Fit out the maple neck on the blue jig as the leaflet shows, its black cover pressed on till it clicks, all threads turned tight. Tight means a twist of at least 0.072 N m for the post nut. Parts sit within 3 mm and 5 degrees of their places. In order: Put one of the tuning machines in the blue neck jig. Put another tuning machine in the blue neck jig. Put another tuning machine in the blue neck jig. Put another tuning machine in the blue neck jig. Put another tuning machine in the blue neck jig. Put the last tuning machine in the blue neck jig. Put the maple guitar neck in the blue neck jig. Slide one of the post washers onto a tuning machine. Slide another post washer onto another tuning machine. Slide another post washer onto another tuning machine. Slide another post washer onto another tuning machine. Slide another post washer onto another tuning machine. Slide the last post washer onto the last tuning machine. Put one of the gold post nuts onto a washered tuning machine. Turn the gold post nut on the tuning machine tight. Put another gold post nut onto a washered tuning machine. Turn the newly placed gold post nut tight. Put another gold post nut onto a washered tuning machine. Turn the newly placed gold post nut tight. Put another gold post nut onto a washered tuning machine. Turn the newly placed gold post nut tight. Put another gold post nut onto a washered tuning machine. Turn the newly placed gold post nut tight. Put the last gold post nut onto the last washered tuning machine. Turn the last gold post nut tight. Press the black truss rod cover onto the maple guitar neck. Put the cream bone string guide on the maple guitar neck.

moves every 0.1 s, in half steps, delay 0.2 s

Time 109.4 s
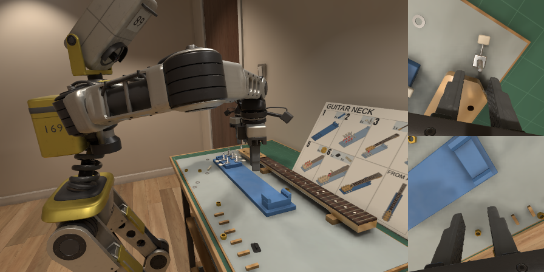C515 R528564400500600501493501400029e492501338 L540584524500600500583500556029e469518527

R487488422
R489492436497500500500
R493494452
R495496474
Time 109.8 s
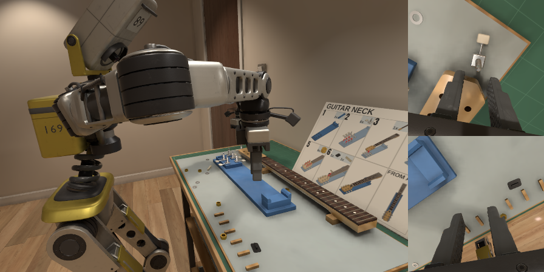C515 R524561380500600501493501400029e480502323 L540584524500600500582500557029e469518527

hold
hold
hold
L497514506500498500500
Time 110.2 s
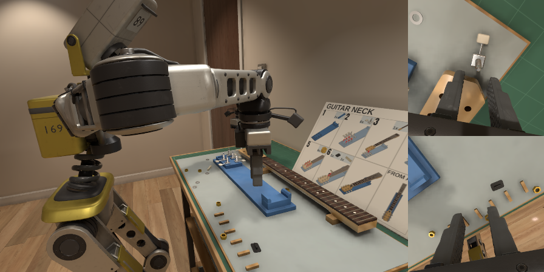C515 R523561374500600500493500400029e476503319 L540584524500600500582500557029e469518527

L494528511500496500500
L493540512
L494542508500498500500
L496536504
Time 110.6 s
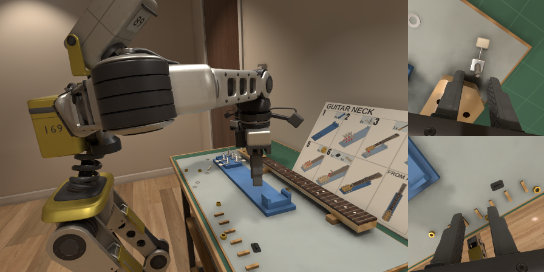C515 R523561374500600500493500400029e476503319 L539587525500600500582500558029e468520528

L500524500
L500512500
hold
hold
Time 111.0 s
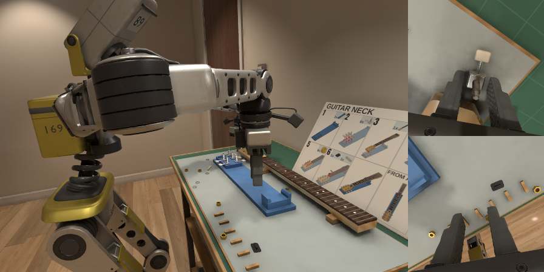C515 R523561374500600500493500400029e476503319 L539595526500600500581500559029e468524527

L500500500500500500471
R501500499
hold
hold
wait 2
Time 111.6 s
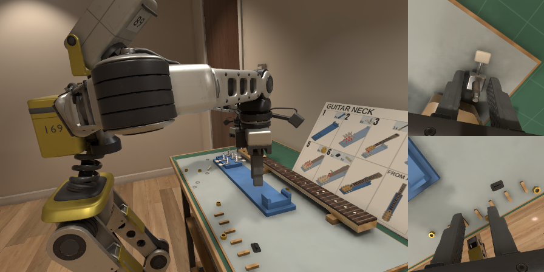C515 R523561374500600500493500400029e476503319 L539595526500600500581500559019e468524527

L501496499
L501482499
L500464500
L497446500
L493434496499498501500
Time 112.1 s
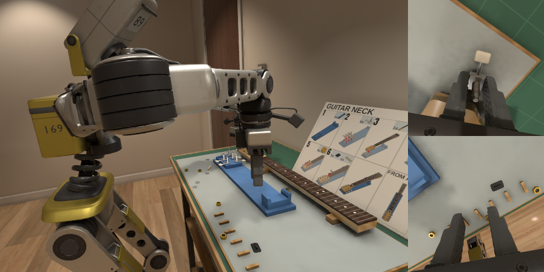C515 R523561374500600500493500400029e476503319 L539594526500600500581500559019e468523527

L478434477499486501500e476456530
L460446455500468500500
L449468443500444500500
L445488439499424501500
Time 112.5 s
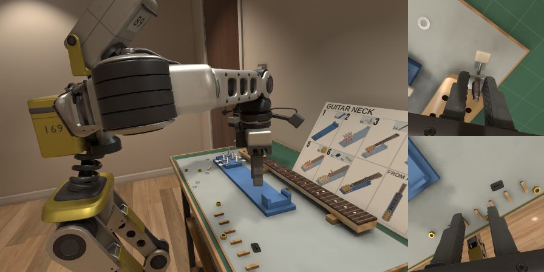C515 R523561374500600500493500400029e476503319 L536580524500600500578500562019e465515532

L447500443499414501500
L448502445499412501500
L448502442499412501500
L447504440500418500500e491492508
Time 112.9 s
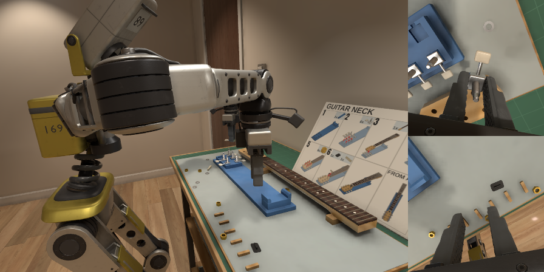C515 R523561374500600500493500400029e476503319 L525576511500600500536500593019e459511539

L451512445500440500500e496496504
L459520456499464501500e499504501
L477528475499484501500e501510499
L495528491
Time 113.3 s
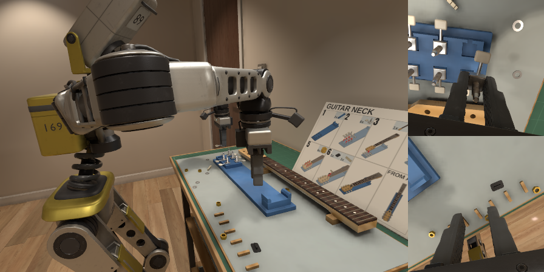C515 R523561374500600500493500400029e476502319 L513577499501600500479500598019e456510542

L501516499
hold
hold
L499512501
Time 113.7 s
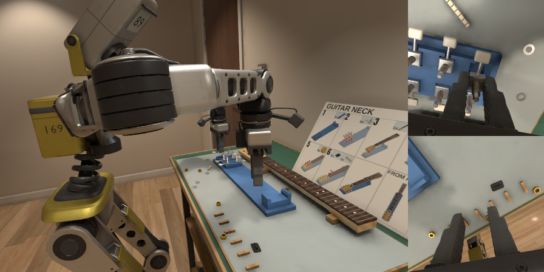C515 R523561374500600500493500400029e476503319 L510583496500600499472501596019e456512542

L497524500503504500500
L497526500
L500522500
L500518500
